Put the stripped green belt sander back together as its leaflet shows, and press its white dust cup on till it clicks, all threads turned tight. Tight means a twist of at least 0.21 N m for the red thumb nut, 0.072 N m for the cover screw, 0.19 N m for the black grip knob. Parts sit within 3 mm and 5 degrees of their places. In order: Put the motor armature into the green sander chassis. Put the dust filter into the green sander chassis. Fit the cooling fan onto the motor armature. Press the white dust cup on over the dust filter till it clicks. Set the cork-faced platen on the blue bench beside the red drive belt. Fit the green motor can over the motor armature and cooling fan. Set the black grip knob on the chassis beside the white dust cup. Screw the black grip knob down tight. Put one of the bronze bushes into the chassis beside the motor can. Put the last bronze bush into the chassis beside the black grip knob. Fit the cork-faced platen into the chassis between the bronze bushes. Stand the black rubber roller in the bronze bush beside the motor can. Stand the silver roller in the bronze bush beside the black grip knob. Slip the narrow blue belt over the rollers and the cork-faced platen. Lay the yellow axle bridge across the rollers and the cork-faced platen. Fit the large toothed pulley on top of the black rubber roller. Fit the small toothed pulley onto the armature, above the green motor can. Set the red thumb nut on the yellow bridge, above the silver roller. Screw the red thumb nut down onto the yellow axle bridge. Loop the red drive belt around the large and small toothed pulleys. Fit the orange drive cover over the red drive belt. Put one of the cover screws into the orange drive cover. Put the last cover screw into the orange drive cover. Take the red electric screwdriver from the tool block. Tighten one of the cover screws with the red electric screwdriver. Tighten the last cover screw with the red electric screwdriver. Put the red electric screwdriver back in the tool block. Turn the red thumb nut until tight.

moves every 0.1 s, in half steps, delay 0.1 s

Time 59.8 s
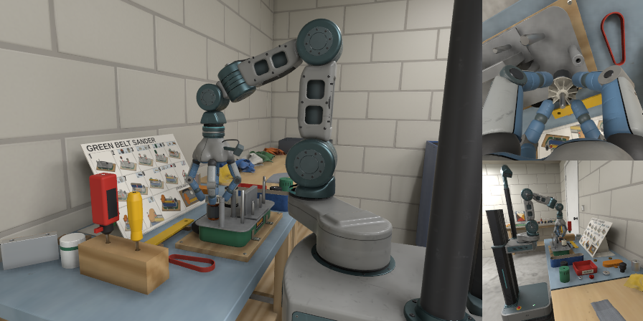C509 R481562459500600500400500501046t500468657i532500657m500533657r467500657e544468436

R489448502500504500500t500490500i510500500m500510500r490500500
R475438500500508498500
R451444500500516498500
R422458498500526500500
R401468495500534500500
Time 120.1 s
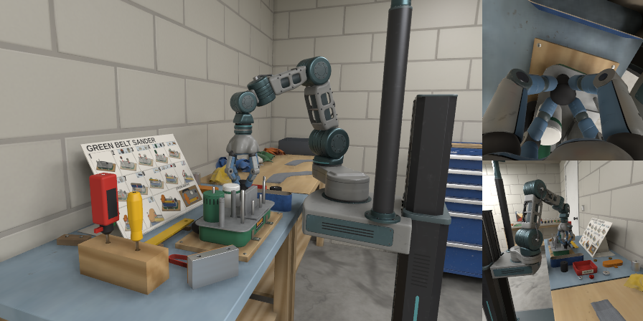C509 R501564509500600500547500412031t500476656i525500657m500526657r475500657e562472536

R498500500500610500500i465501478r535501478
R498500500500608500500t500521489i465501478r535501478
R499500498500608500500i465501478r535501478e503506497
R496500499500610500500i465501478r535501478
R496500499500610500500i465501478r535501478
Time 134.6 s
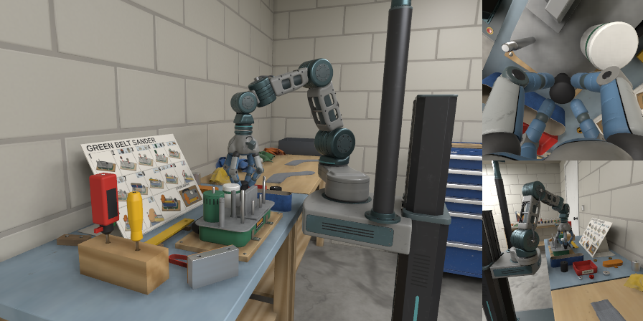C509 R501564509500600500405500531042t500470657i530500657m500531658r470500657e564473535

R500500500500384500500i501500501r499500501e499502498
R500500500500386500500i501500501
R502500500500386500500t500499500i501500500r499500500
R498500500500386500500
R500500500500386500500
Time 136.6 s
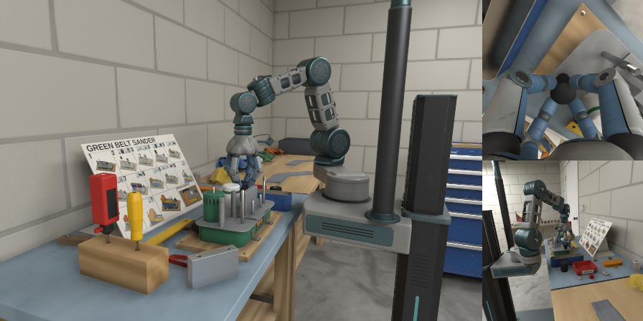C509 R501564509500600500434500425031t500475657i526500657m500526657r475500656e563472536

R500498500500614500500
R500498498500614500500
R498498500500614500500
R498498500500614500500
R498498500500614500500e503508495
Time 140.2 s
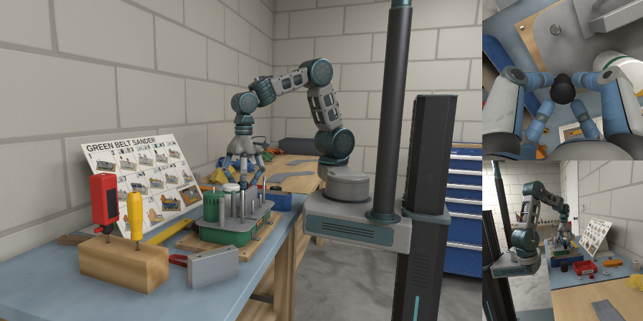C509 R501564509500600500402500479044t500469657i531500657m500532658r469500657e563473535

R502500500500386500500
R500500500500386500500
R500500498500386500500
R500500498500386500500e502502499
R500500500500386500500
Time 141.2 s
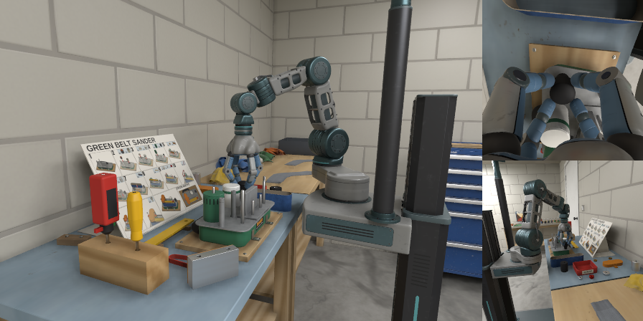C509 R502565509500600500555500417037t500472658i528500658m500528658r472500658e562471536

R500500500500580500500t500501500i498500500m500499500r506500500
R500500500500610500500t500505498i493500497m500493497r507500497
R500500500500616500500t500514493i479500489m500478489r520500489
R500500500500614500500t500523488i466500480m500467481r532500481e505506497
R500498500500614500500t500525486i463500477m500464477r536500477
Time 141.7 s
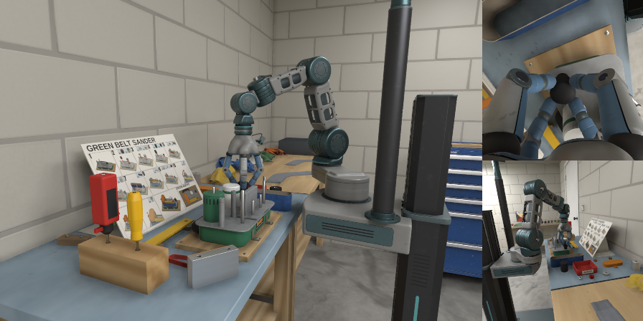C509 R502565509500600500471500404032t500475657i526500657m500526657r475500657e563472536

R500498500500614500500t500524487m500464478r535500478
R500498500500614500500
R500498500500614500500
R500498500500616500500e503508495
R500498500500616498500
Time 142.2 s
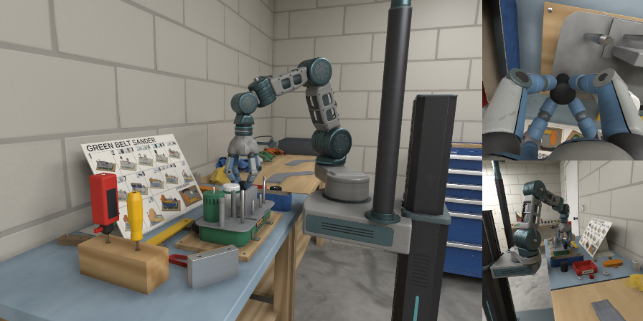C509 R502565509500600500406500467031t500475657i525500657m500525657r475500657e564473535

R500496500500614500500
R500498500500614500500
R500496500500614500500
R500496500500614500500
R500496500500614500500
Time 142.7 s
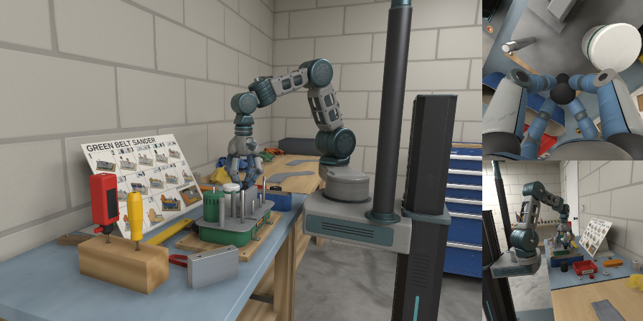C509 R502565509500600500424500565031t500475657i525500657m500525657r475500657e564474535

R500496500500616500500e505508495
R500496500500614500500
R500496500500614500500
R500496500500614500500
R500496500500614500500
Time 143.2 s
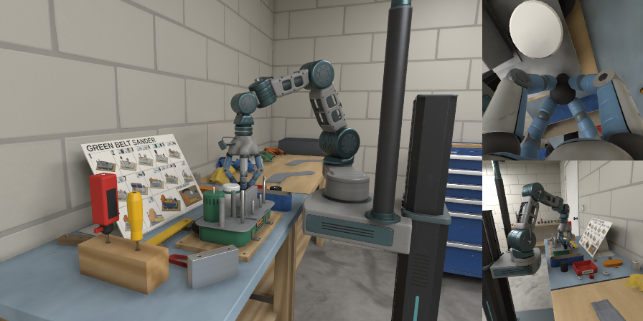C509 R502565509500600500519500598031t500475657i525500657m500525657r475500657e565475534

R500496500500608500500
R500496500500568500500e505506497
R500496500500526500500
Rt500521489i467500481m500468481r532500481
Rt500517492i472500485m500473486r527500486
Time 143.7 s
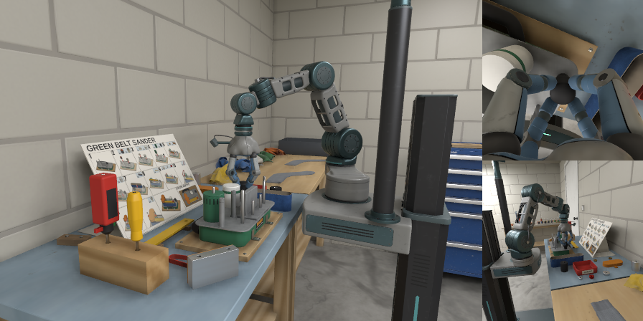C509 R502565509500600500573500569031t500475657i525500657m500525657r475500657e565476533

Rt500516492i474500486m500474486r525500486
hold
R500494500
hold
Rt500518492i472500485m500472486r527500485
Rt500520490i469500482m500469483r530500482
Rt500522488i466500479m500466479r534500479
Rt500523488i464500478m500464478r535500478
R500494500500508500500t500512495i481500491m500481491r519500491
R500494502500524500500t500499500i501500500m500501500r499500500
R500494502500502502500t500498500i502500500m500502500r498500500
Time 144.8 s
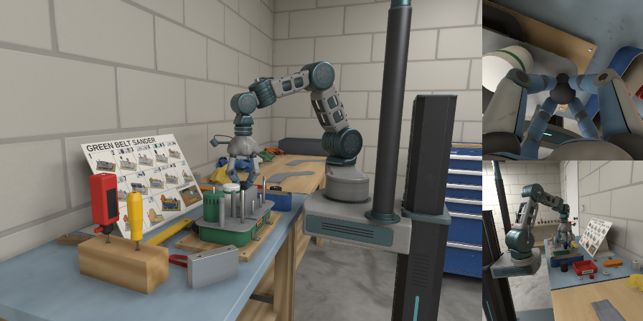C509 R502565509500600500575499566032t500475657i526500657m500526657r475500657e565476533

R500496500500444502500t500496500i504500500m500504500r496500500
R500498500500402500500
R500500500500388498500
R502500500500386498500t500499500i502500500m500502500r498500500
R502500500500384500500t500499500e500500500
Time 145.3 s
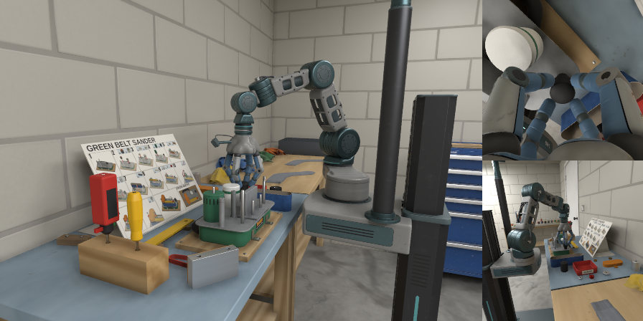C509 R501564509500600500521500598041t500470657i530500658m500530657r470500657e565474534

R500500500498386500500
R500500500500386500500t500499500
R500500502500386500500
R500500500500386500500
R500500500500386500500
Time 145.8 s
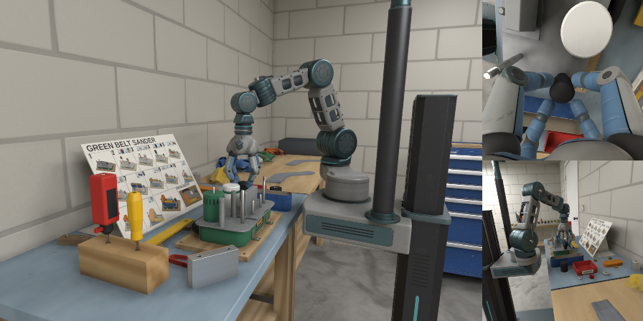C509 R502564509500600500425500567043t500469657i531500658m500531658r469500658e564473535

R500500500500386500500
R500500500500386500500
R500500500500386500500e499502498
R500500500500402500500t500504500i495500500m500495500r505500500
R502500499500432500500
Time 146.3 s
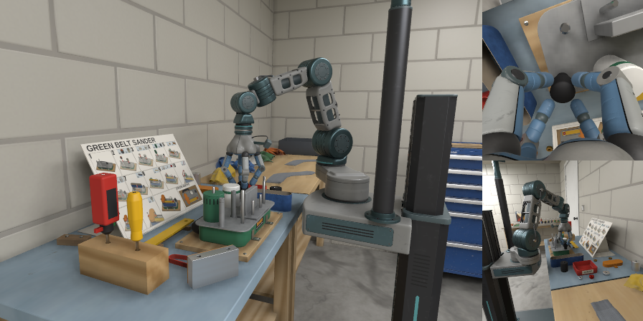C509 R501564509500600500405500470043t500469657i531500658m500531658r469500658e564473535

R500500498500484500500t500504500i495500500m500495500r505500500
R500500500502544500500t500504500i495500500m500495500r502500500
R500500500502582500500t500504498i492500497m500493497r508500497
R500500500500596500500t500513494i479500489m500479489r522500489
R500500502500598500500t500521489i467500480m500467480r534500480
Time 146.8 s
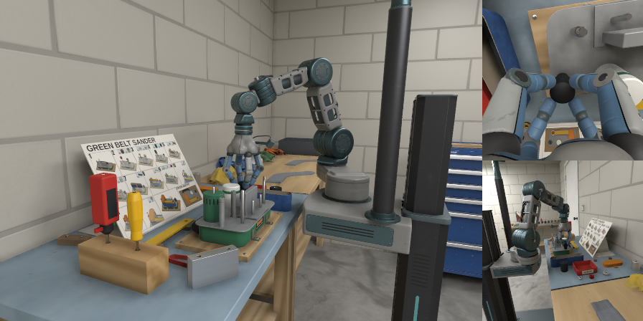C509 R502564509500600500401500490034t500473657i526500658m500526658r473500658e564473535

R500498502500598500500t500522488i465500478m500465478r536500478
R500498500500598500500e505508495
R500498500500598500500m500466479
R500498500500576500500
R500498500500538500500
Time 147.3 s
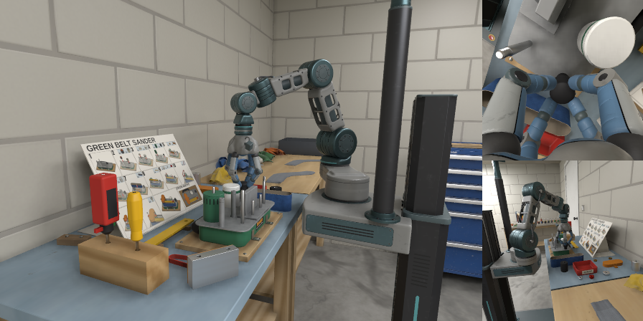C509 R502565509500600501429500570031t500475656i525500657m500525657r475500657e564474534

hold
hold
hold
hold
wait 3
R500498500498512500500t500526485i459500471m500459471r542500471
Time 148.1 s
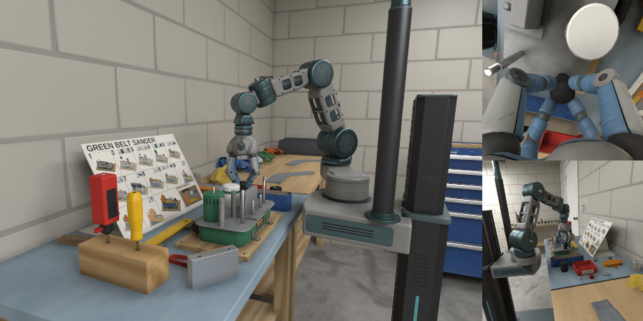C509 R502565509500600500436500577031t500475656i525500657m500525657r475500657e564474534

R500498500498524500500t500527484i458500469m500458469r543500469
R500498500500528500500i457500469m500457469
R500498500500528500500
R500498500500528500500t500527484r543500469
R500498500500528500500
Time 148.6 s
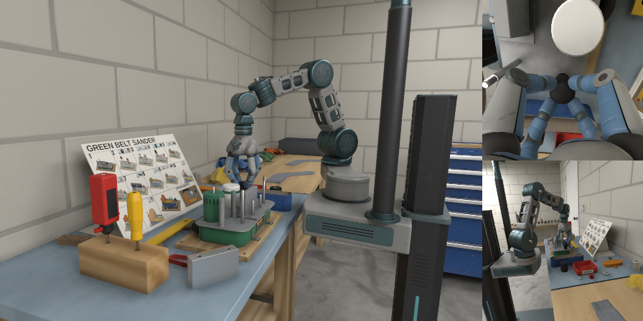C509 R502565509500600500455500590031t500475656i525500657m500525657r475500657e564474534

R500498500500528500500
R500498500500528500500
R500498500500528500500
R500498500500528500500
R500498500500530500500
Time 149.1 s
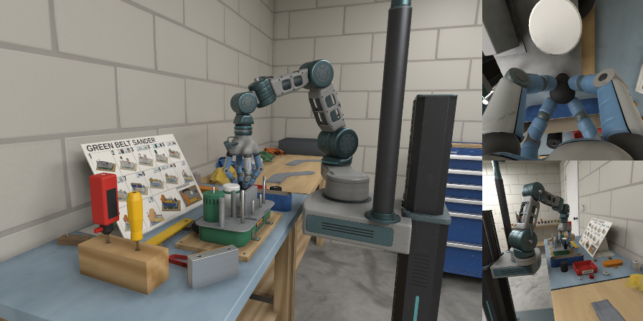C509 R502565509500600500483500598031t500475656i525500657m500525657r475500657e564474534

R500498500500530500500
R500498500500528500500
R500498500500528500500
R500498500500528500500
R500498500500528500500
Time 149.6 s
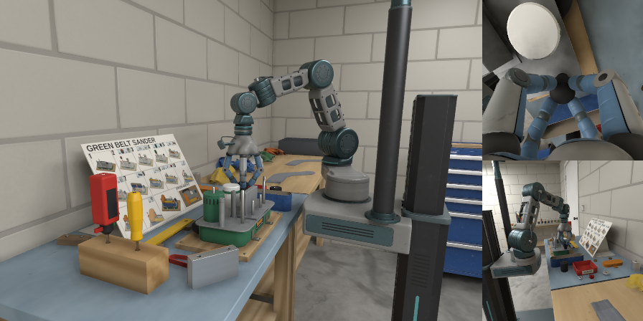C509 R502565509500600500506500600031t500475656i525500657m500525657r475500657e564474534

R500498500500528500500
R500498500500528500500
R500498500500528500500
R500498500500528500500e507506498
R500498500500528500500
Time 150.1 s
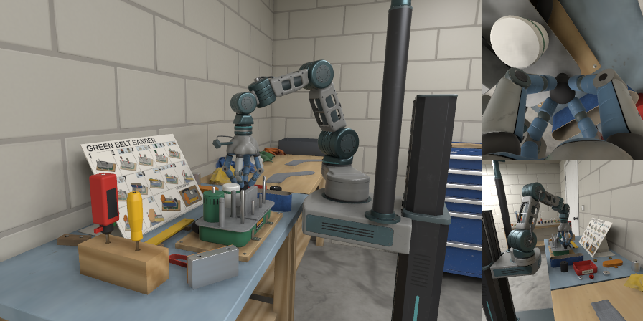C509 R502565509500600500531500595031t500475656i525500657m500525657r475500657e565475534

R500498500500528500500
R500498500500522500500
R500498500500516502500
R500498500500512500500
R500498500500510500500
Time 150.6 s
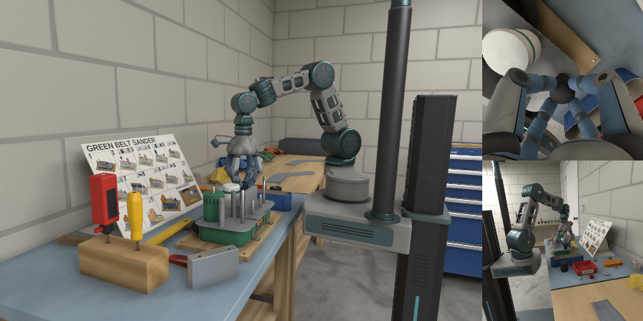C509 R502565509500600500547500588031t500475656i525500657m500525657r475500657e565476533

R500500500500500500500
hold
hold
hold
hold
R500500500500508500500
